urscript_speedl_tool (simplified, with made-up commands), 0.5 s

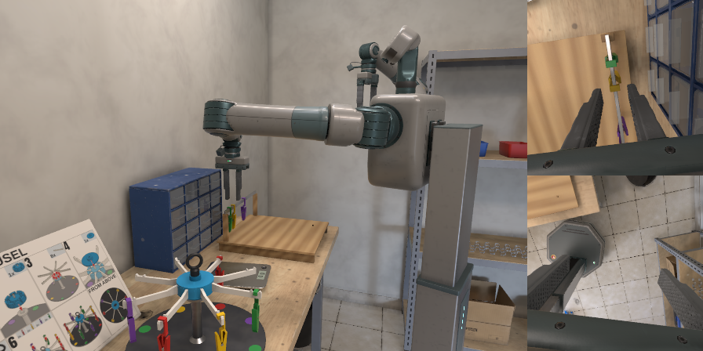R 468 23 1648, 0 100 0, 63 0 78, 128. L -126 364 1402, 0 100 0, -95 0 31, 36. Base. Camera 571, 0 19 98, 100 0 0

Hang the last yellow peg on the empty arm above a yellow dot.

right: speedl(in_tool([0.000, 0.000, 0.000, 0.00, 0.00, 0.00]), a=5)
right: rq_move(0)
left: speedl(in_tool([0.000, 0.000, 0.045, 0.00, 0.00, 0.00]), a=5)
left: rq_move(183)
set_base([0.000, 0.000, 0.000])
